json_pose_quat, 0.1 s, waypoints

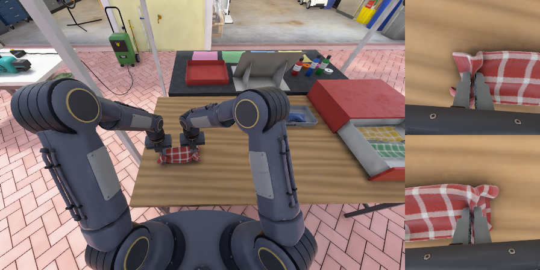R 459 46 47, 0 0 -100, 11 -99 0, 4. L 443 198 49, 0 1 -100, 11 -99 -1, 6. Base. Head 0 52. Camera 49 1 692, 62 0 -78, 0 -100 0
{"right": {"position": [0.459, 0.046, 0.047], "rotation": [0.002, 0.999, 0.053, 0.000], "gripper": 0.004}, "left": {"position": [0.443, 0.198, 0.049], "rotation": [0.006, -0.998, -0.054, -0.002], "gripper": 0.006}, "base": [0.000, 0.000, 0.000], "head": [-0.001, 0.900]}

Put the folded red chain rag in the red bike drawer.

{"right": {"position": [0.460, 0.046, 0.055], "rotation": [0.004, 0.998, 0.056, 0.000], "gripper": 0.006}, "left": {"position": [0.443, 0.198, 0.056], "rotation": [0.010, -0.998, -0.057, 0.002], "gripper": 0.000}, "head": [0.005, 0.898]}
